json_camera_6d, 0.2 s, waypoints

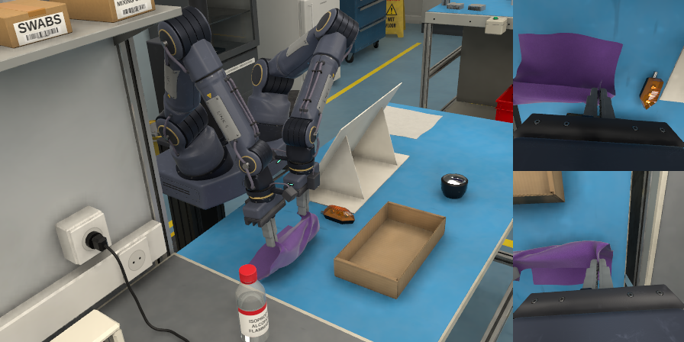R 37 170 1314, 19 90 40, -55 43 -71, 3. L 125 102 1432, 9 88 47, 55 -43 71, 4. Base. Camera 880, -8 -88 -47
{"right": {"position": [0.037, 0.170, 1.314], "rotation": [0.810, 0.083, -0.580, -0.554, 0.432, -0.712], "gripper": 0.003}, "left": {"position": [0.125, 0.102, 1.432], "rotation": [-0.830, -0.197, 0.522, 0.552, -0.433, 0.713], "gripper": 0.004}, "base": [0.000, 0.000, 0.000]}

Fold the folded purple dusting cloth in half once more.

{"right": {"position": [0.054, 0.173, 1.301], "rotation": [0.816, 0.105, -0.569, -0.554, 0.427, -0.715], "gripper": 0.000}, "left": {"position": [0.143, 0.104, 1.419], "rotation": [-0.830, -0.196, 0.522, 0.551, -0.434, 0.713], "gripper": 0.006}, "base": [0.000, 0.000, 0.000]}
